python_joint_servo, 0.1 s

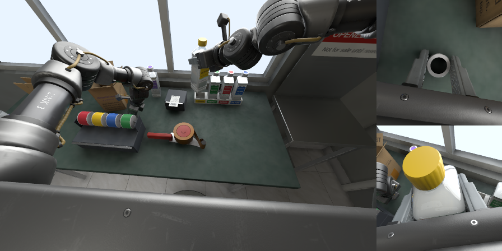R joints 116 23 -109 114 -36 -30 -41, 612 -2 1157, 69 52 -50, 60 -80 -1, 53. L joints 91 17 -135 70 -71 -1 55, 592 370 817, 1 47 -88, 100 -2 0, 33. Torso joints 741. Base. Camera 122 5 1425, 56 4 -83, 6 -100 0
right.servo_j([2.023, 0.398, -1.895, 1.993, -0.624, -0.526, -0.712])
right.gripper.move(0.053)
left.servo_j([1.592, 0.289, -2.351, 1.218, -1.241, -0.014, 0.952])
left.gripper.move(0.033)
torso.move(0.741)
base.move(0.000, 0.000, 0.000)

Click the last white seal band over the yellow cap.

right.servo_j([2.027, 0.399, -1.894, 1.997, -0.627, -0.527, -0.707])
right.gripper.move(0.043)
left.servo_j([1.618, 0.300, -2.342, 1.242, -1.254, -0.003, 0.941])
left.gripper.move(0.023)
